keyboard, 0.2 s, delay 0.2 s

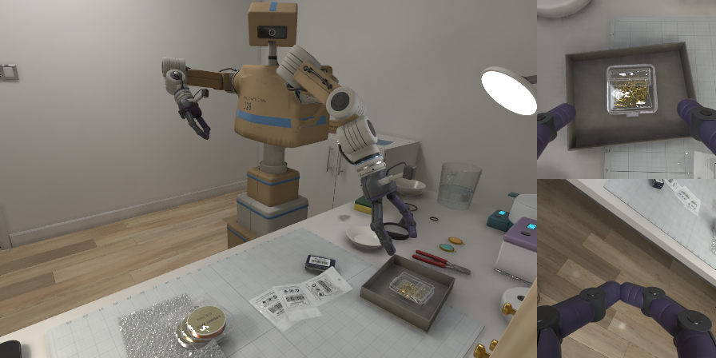R -204 194 982, 50 67 -55, -41 -38 -83, 0, tips 0 -11 143, 0 0 143. L 283 312 553, 38 83 -41, -73 0 -68, 82, tips 0 49 146, 0 -49 147. Camera 428, 1 32 95, 100 -3 0

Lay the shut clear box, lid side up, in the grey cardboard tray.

R> thumb 0 4 -1 index 0 -6 -2 L> x1
